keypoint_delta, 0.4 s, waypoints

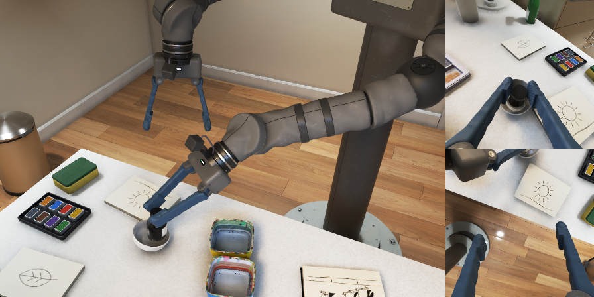R -107 507 765, -6 99 -14, -99 -7 -8, 124. L -139 585 562, -78 52 -36, -42 0 91, 24. Camera 671, 0 60 80, 100 1 0

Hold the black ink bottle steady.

R500499501500501499500501500 L491492496513505481493506522
